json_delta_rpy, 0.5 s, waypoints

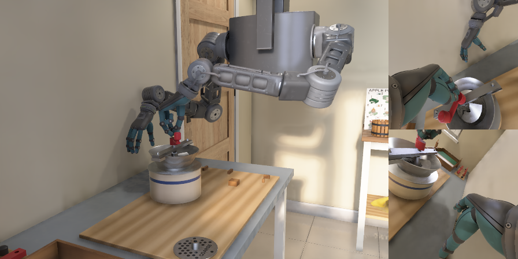R 332 -414 130, 0 0 -100, 100 0 0, 96, tips 15 -12 123, 21 106 124, 4 106 125, -13 107 122. L 461 -201 229, 0 0 -100, -11 99 0, 0, tips 15 -41 124, 23 -50 125, 6 -50 125, -10 -41 60. Base. Camera 1388 353 449, -87 -45 -19, -45 89 -2

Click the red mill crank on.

{"right": {"position": {"x": -0.2, "y": -0.1, "z": -0.1}}, "left": {"position": {"x": -1.2, "y": 6.6, "z": -28.4}, "rotation": {"roll": 1.5, "pitch": 0.7, "yaw": 0.0}, "thumb": {"thumb_x": 2.3, "thumb_y": -15.1, "thumb_z": -6.1}, "index": {"index_x": -2.0, "index_y": 7.0, "index_z": -3.0}, "middle": {"middle_x": -1.0, "middle_y": 7.0, "middle_z": -4.0}, "ring": {"ring_x": 0.0, "ring_y": 0.0, "ring_z": -0.1}}, "base": {"forward": 0.3, "left": 0.0, "turn_left": 0.0}}
